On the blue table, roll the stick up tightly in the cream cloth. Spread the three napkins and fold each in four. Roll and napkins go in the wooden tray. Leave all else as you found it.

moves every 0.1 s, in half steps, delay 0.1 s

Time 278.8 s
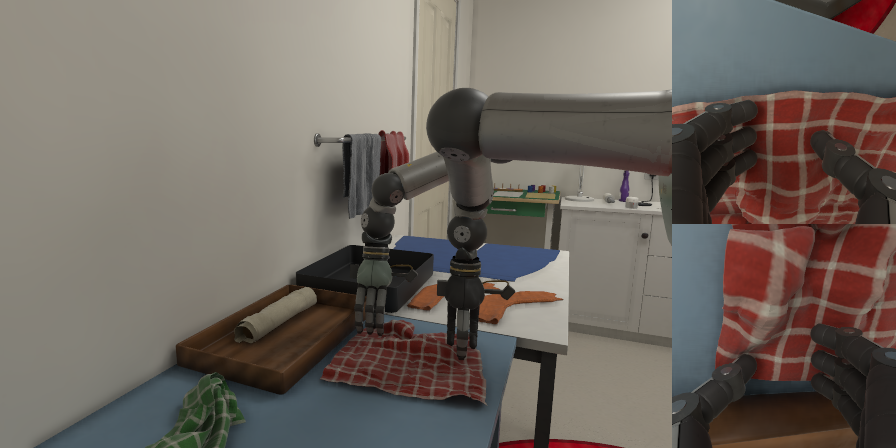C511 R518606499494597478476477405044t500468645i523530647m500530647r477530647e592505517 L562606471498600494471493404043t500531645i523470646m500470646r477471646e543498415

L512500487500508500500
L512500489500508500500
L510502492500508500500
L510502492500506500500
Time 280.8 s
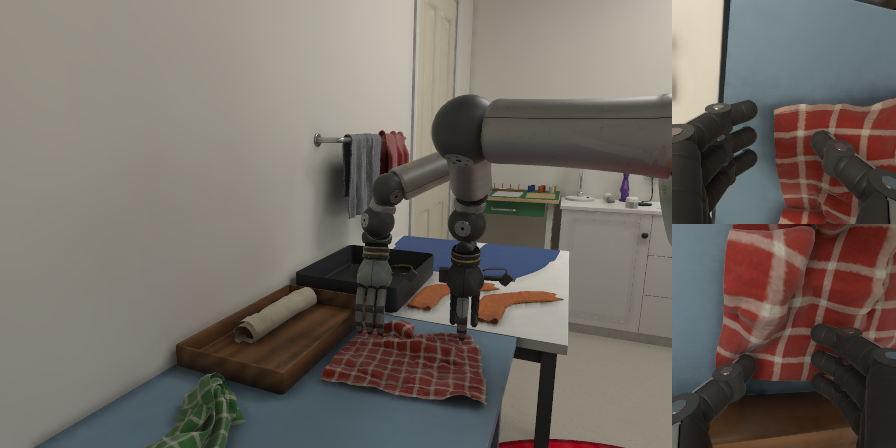C511 R518606499494597478476477405044t500468645i523530647m500530647r477530647e592505517 L567604491504599510469511406043t500531645i523470646m500470646r477471646e546500420

L500510498
L505506495
L509502492
L512500489
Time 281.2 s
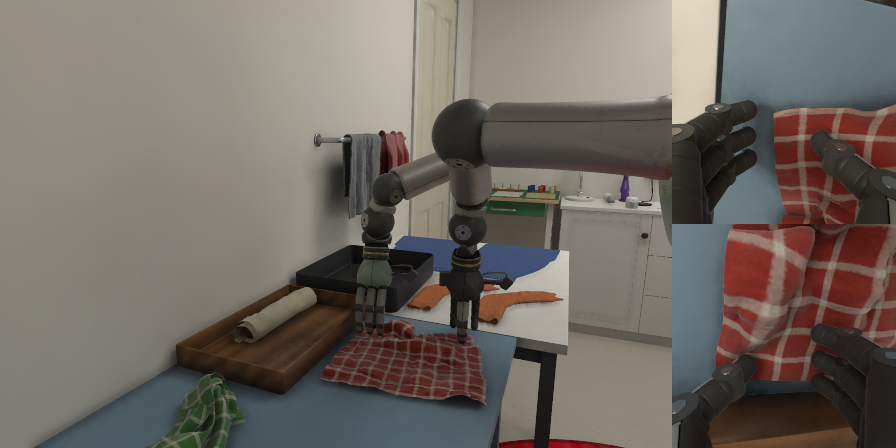C511 R518606499494597478476477405044t500468645i523530647m500530647r477530647e592505517 L568606490504599510469511406043t500531645i523470646m500470646r477471646e546501420

L514502487
L517502486
L517502486
Rt500497500 L517502486
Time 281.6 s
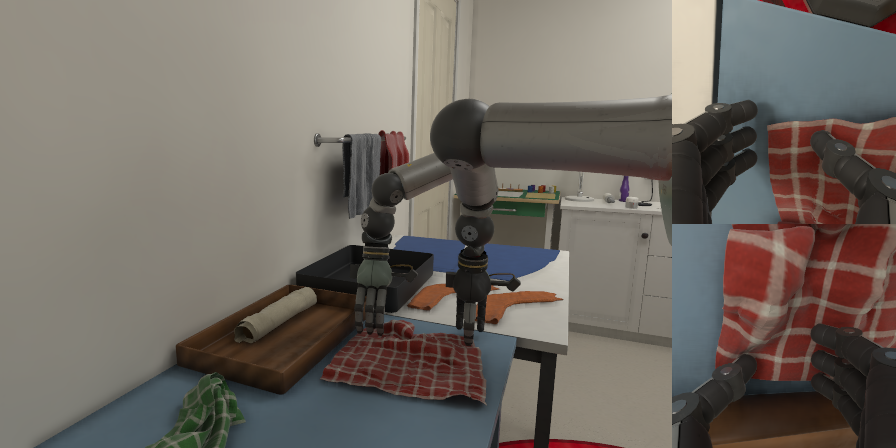C511 R518606499494597478476477405044t500468645i523530647m500530647r477530647e592505517 L571606487503599510469511406043t500531645i523470646m500470646r477471646e545501419

L517502486e495492495
L516500486e497492497
L514500487e497492497
L510502490
